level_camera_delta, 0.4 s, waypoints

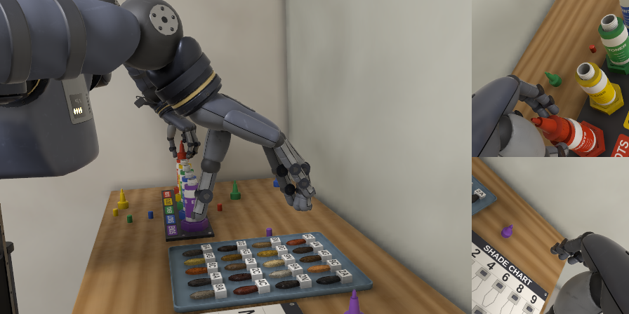R 8 157 556, 0 100 0, 95 0 30, 96, tips 15 -12 123, 21 106 124, 4 106 125, -13 107 122, -28 104 102. L -179 260 1526, -1 100 0, -90 0 43, 37, tips 15 -21 124, 24 -73 126, 6 -73 125, -9 -40 64, -21 -38 58. Base. Camera 395, -1 18 98, 100 5 0

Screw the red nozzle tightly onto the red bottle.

R500500500 L501499500501408500499t500500500i500500500m500500500r499500502l500499501 B500500500
